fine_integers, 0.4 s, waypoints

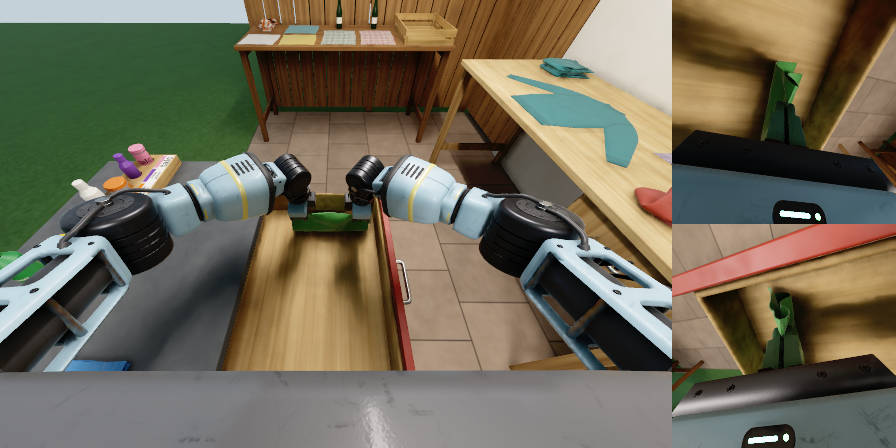R 644 -70 755, 23 -1 -97, -97 1 -23, 3. L 650 100 756, 24 -1 -97, 97 -1 24, 2. Base. Head 0 52. Camera 192 0 1296, 62 0 -79, 0 -100 0
64382,-6967,75513,-20907,21089,-2516,280,64989,9966,75617,21037,20777,2414,235,0,0,0,-13,9084

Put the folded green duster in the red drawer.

60652,-6976,71858,-20336,20527,-3493,585,61343,10063,72028,20421,20161,3493,0,-1,1,-2,-12,9081
